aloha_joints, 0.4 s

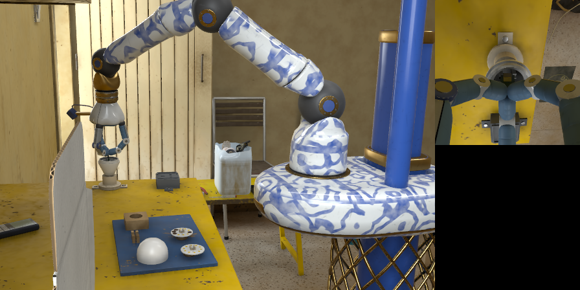R joints 9 46 -30 79 21 58 85, 552 -273 95, 1 -8 -100, -59 -81 6, 1, tips 0 -9 132, 7 4 133, -7 4 133. Torso joints 554. Base. Camera 640 1083 433, -28 -93 -23, -96 28 1
[0.159, 0.810, -0.520, 1.375, 0.363, 1.005, 1.481, 0.01, 0.000, -0.009, 0.132, 0.007, 0.004, 0.133, -0.007, 0.004, 0.133, 0.554, 0.000, 0.000, 0.000]

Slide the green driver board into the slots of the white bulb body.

[0.208, 0.847, -0.489, 1.331, 0.393, 1.047, 1.451, 0.00, 0.000, -0.006, 0.130, 0.000, 0.003, 0.129, -0.001, 0.000, 0.128, 0.553, 0.000, 0.000, 0.000]
